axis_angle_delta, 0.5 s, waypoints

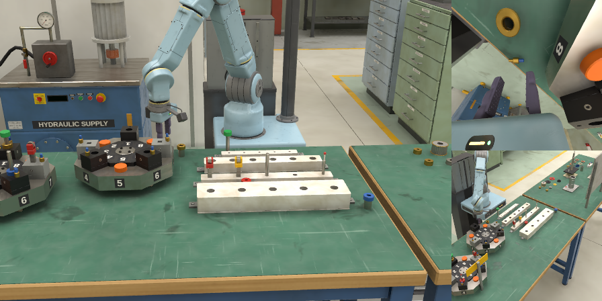R 317 -285 62, -3 -1 -100, 90 -44 -2, 40. Base. Camera 1800 -152 655, -91 5 -40, 5 100 0

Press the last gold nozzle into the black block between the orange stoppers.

position: -0.1 0.3 -0.7; rotation: -0.04 -0.47 -0.88 6.1
base: 0.0 0.0 0.0
